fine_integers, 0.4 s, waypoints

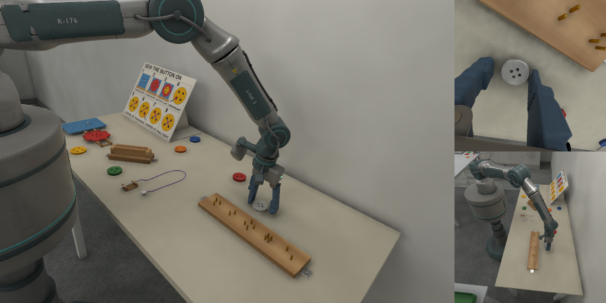R 509 -444 19, 0 11 -99, 1 99 11, 63. Base. Camera -160 -710 552, 77 44 -46, 53 -84 9
50947,-44435,1865,149,31329,1754,6286,0,0,0

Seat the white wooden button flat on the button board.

50961,-44528,1471,149,31328,1750,4085,0,-21,-1
